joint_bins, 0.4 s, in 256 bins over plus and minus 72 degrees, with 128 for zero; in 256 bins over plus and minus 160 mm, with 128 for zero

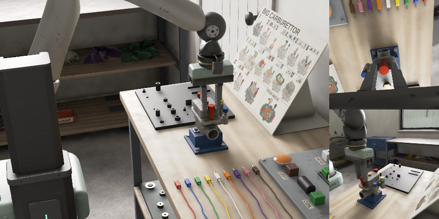R joints 76 18 -23 103 8 60 81, -7 -475 994, 0 0 -100, 6 100 0, 27. Torso joints 463. Camera -1285 -23 1649, 87 -22 -44, -26 -96 -3

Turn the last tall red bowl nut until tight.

142 127 145 128 122 128 48 62 128
